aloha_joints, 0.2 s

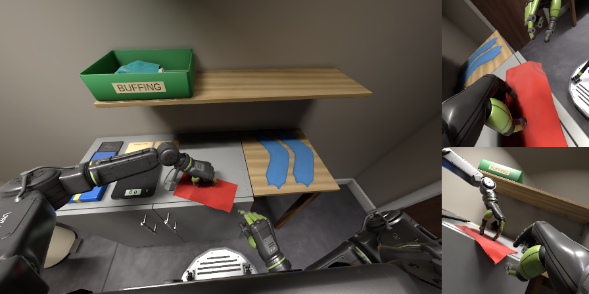R joints 31 48 -124 125 -88 -89 122, 249 -90 827, 71 42 -57, 60 6 80, 21, tips 15 22 124, 15 71 125, 6 44 74, -10 40 66, -21 39 60. L joints 65 37 -87 102 89 -49 -37, 397 32 816, 1 -2 -100, 5 100 -2, 26, tips 15 -18 125, 15 -75 126, 7 -43 74, -10 -40 66, -21 -39 60. Torso joints 413. Base. Camera 100 -7 1380, 67 -5 -74, -8 -100 0
[1.130, 0.651, -1.526, 1.780, 1.554, -0.851, -0.642, 0.27, 0.015, -0.018, 0.125, 0.015, -0.075, 0.126, 0.007, -0.043, 0.074, -0.010, -0.040, 0.066, -0.021, -0.039, 0.060, 0.540, 0.835, -2.165, 2.173, -1.528, -1.556, 2.133, 0.22, 0.015, 0.022, 0.124, 0.015, 0.071, 0.125, 0.006, 0.044, 0.074, -0.010, 0.040, 0.066, -0.021, 0.039, 0.060, 0.413, 0.000, 0.000, 0.000]

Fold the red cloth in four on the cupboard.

[1.136, 0.652, -1.522, 1.783, 1.558, -0.858, -0.638, 0.27, 0.015, -0.018, 0.125, 0.015, -0.074, 0.126, 0.007, -0.043, 0.074, -0.010, -0.040, 0.066, -0.021, -0.039, 0.059, 0.540, 0.835, -2.165, 2.173, -1.528, -1.556, 2.133, 0.22, 0.015, 0.022, 0.125, 0.015, 0.072, 0.125, 0.006, 0.043, 0.074, -0.010, 0.040, 0.066, -0.021, 0.039, 0.059, 0.413, 0.000, 0.000, 0.000]
